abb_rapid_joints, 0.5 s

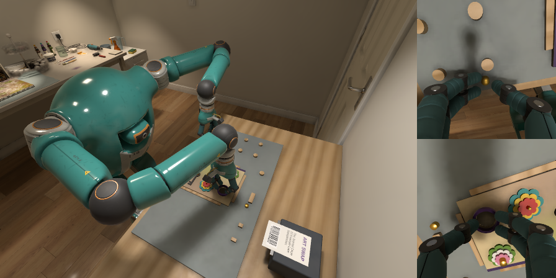R joints 111 40 -72 87 90 -92 -94, 531 -22 46, 0 0 -100, -97 26 0, 22, tips 0 -19 146, 12 20 147, -12 20 147. L joints 101 84 -72 141 -87 82 -24, 348 209 33, -1 0 -100, -26 -97 0, 14, tips 0 16 145, 12 -15 146, -12 -15 146. Torso joints 386. Base. Camera 690 -394 641, -36 64 -67, 88 47 -3
T_ROB_R: MoveAbsJ [111.2,40.0,-71.8,86.7,90.3,-91.6,-94.2], vmax, fine, tool0;
T_ROB_R: g_MoveTo 21.9;
T_ROB_R: Set_thumb [0.0,-19.4,145.5];
T_ROB_R: Set_index [11.5,19.7,146.7];
T_ROB_R: Set_middle [-11.5,19.5,146.6];
T_ROB_L: MoveAbsJ [101.0,83.5,-71.9,140.7,-86.8,82.4,-24.1], vmax, fine, tool0;
T_ROB_L: g_MoveTo 13.7;
T_ROB_L: Set_thumb [0.0,15.7,144.9];
T_ROB_L: Set_index [11.5,-15.1,146.2];
T_ROB_L: Set_middle [-11.5,-15.1,146.2];
Set_torso [385.7];
Set_base [0.0,0.0,0.0];

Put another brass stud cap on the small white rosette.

T_ROB_R: MoveAbsJ [110.3,39.7,-72.2,86.5,89.5,-90.9,-94.3], vmax, fine, tool0;
T_ROB_R: g_MoveTo 6.9;
T_ROB_R: Set_thumb [0.0,-13.3,144.0];
T_ROB_R: Set_index [11.5,15.4,145.2];
T_ROB_R: Set_middle [-11.5,16.3,145.7];
T_ROB_L: MoveAbsJ [99.6,82.9,-72.6,140.6,-88.9,81.6,-23.9], vmax, fine, tool0;
T_ROB_L: g_MoveTo 14.4;
T_ROB_L: Set_thumb [0.0,16.7,144.9];
T_ROB_L: Set_index [11.5,-14.6,147.2];
T_ROB_L: Set_middle [-11.5,-16.0,146.2];
